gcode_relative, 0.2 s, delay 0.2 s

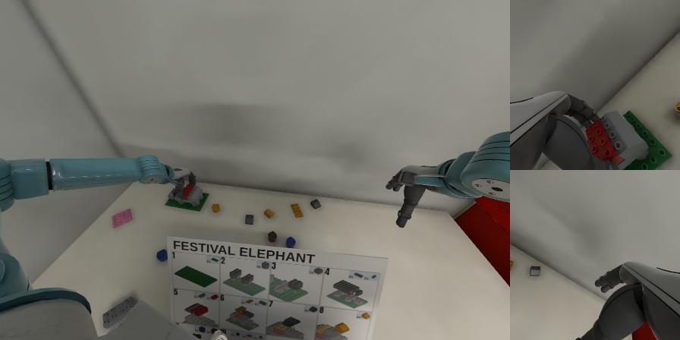R 526 -178 259, 0 0 -100, 100 0 0, 96, tips 15 -12 123, 21 106 124, 4 106 125. L 480 482 66, 0 1 -100, -98 -21 0, 60, tips 15 -9 124, 24 -84 126, 7 -84 126. Base. Camera 148 33 587, 70 30 -65, 40 -92 0

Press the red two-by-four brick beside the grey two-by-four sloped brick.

T2 G91 G1 X0.0 Y0.0 Z0.0 A0.0 B0.0 C0.0 S69.1
T2 M100 (thumb) 0.0 4.6 0.0
T2 M100 (index) 0.1 -4.9 0.0
T2 M100 (middle) 0.0 -4.6 -0.1
